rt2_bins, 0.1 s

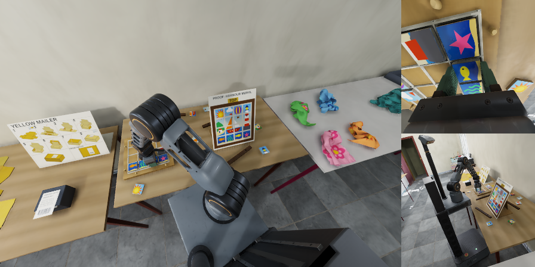R 442 206 36, 0 0 -100, -98 19 0, 49. Base. Camera 5 131 753, 53 -29 -80, -48 -88 0

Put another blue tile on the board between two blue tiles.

0 128 128 128 128 128 128 83 128 128 128
